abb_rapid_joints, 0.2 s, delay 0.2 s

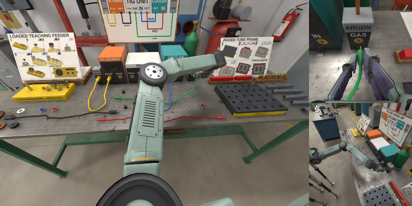R joints 14 107 101 70 112 70 -74, 806 -514 94, 66 -20 -72, -27 -96 1, 15. Torso joints 618. Base. Camera 234 -25 501, 68 -21 -70, -30 -95 0
MoveAbsJ [13.6,106.7,100.6,69.6,112.1,69.9,-74.3], vmax, fine, tool0;
g_MoveTo 14.5;
Set_torso [617.6];
Set_base [0.0,0.0,0.0];

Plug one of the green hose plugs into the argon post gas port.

MoveAbsJ [15.6,105.7,101.9,66.3,113.2,70.5,-75.3], vmax, fine, tool0;
g_MoveTo 0.0;
Set_base [-0.1,0.1,0.0];
